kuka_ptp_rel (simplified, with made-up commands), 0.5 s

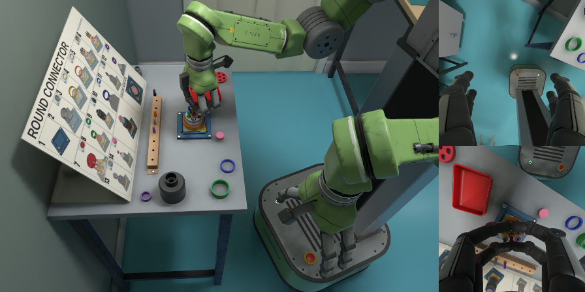R joints 6 -10 33 88 124 143 19, 445 -233 71, 0 0 -100, -17 99 0, 0, tips 18 -7 131, 18 6 131, -18 6 130, -18 -6 130. L joints 1 -44 88 69 119 150 -152, 403 201 176, 0 0 -100, 0 -100 0, 126, tips 18 74 147, 18 -74 147, -18 -74 147, -18 74 147. Torso joints 750. Base. Camera 667 343 749, -26 -52 -81, -92 40 4

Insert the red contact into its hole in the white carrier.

R: PTP_REL {A1 0.22, A2 0.97, A3 -3.58, A4 0.01, A5 3.68, A6 -4.96, A7 3.45}
R: SET_thumb({thumb_x 0.0, thumb_y -1.3, thumb_z 0.4})
R: SET_middle({middle_x 0.0, middle_y 1.0, middle_z -0.2})
R: SET_ring({ring_x 0.0, ring_y -1.0, ring_z 0.7})
L: PTP_REL {A1 -0.10, A2 0.36, A3 0.02, A4 -0.43, A5 -0.10, A6 0.08, A7 0.02}
